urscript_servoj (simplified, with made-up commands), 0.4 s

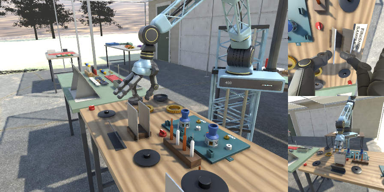R joints 17 34 -29 98 21 46 -10, 620 -445 1055, 9 -9 -99, 71 -69 13, 21, tips 0 -23 176, 30 125 157, 0 21 178, -30 124 157. Torso joints 534. Base. Camera 1430 -121 1362, -88 -34 -33, -36 93 -3
servoj([0.2913, 0.5848, -0.5108, 1.7095, 0.3674, 0.8050, -0.1796])
rq_move(220)
set_thumb([0.000, -0.023, 0.176])
set_index([0.030, 0.125, 0.157])
set_middle([0.000, 0.021, 0.178])
set_ring([-0.030, 0.124, 0.157])
set_torso([0.534])
set_base([0.000, 0.000, 0.0000])

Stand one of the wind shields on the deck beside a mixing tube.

servoj([0.2896, 0.5859, -0.5107, 1.7159, 0.3699, 0.7955, -0.1772])
rq_move(219)
set_ring([-0.030, 0.125, 0.157])
